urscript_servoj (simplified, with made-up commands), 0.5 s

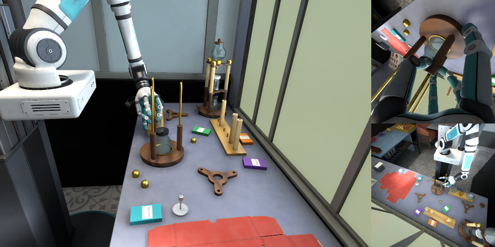R joints -45 37 127 -52 53 80, 398 112 138, 22 -66 -71, 97 22 10, 19, tips 0 -17 147, 89 -29 145, 11 14 147, -11 15 148, -90 -29 145. Torso joints 732. Base. Camera 348 -737 531, 20 88 -43, 98 -20 4
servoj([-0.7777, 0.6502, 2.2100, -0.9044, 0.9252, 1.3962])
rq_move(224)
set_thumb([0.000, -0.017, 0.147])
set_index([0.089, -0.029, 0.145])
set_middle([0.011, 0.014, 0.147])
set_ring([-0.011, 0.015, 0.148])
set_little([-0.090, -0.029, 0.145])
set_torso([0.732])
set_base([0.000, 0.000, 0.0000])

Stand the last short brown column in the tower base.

servoj([-0.7755, 0.6711, 2.2053, -0.9150, 0.9128, 1.4108])
rq_move(246)
set_thumb([0.000, -0.018, 0.147])
set_middle([0.011, 0.013, 0.147])
set_ring([-0.011, 0.014, 0.148])
set_little([-0.090, -0.030, 0.145])
